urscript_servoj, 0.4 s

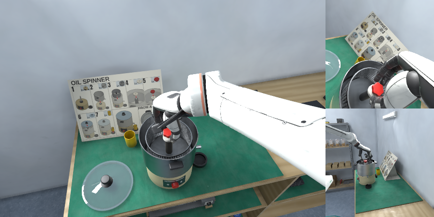R joints -18 -4 120 0 33 -22, 552 198 265, 0 -2 -100, 90 43 -1, 40, tips 21 36 176, 34 96 178, 9 97 178, -14 57 94, -31 55 84. Torso joints 523. Base. Camera 147 224 789, 70 -2 -71, -7 -100 -4
servoj([-0.3166, -0.0739, 2.0907, -0.0056, 0.5683, -0.3832])
rq_move(181)
set_thumb([0.021, 0.036, 0.176])
set_index([0.034, 0.096, 0.178])
set_middle([0.009, 0.097, 0.178])
set_ring([-0.014, 0.057, 0.094])
set_little([-0.031, 0.055, 0.084])
set_torso([0.523])
set_base([0.000, 0.000, 0.0000])

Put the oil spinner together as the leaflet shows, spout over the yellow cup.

servoj([-0.2187, -0.0203, 2.0362, 0.3656, 0.7215, -1.0974])
set_thumb([0.021, 0.035, 0.176])
set_index([0.033, 0.097, 0.178])
set_ring([-0.014, 0.058, 0.093])
set_little([-0.030, 0.056, 0.084])
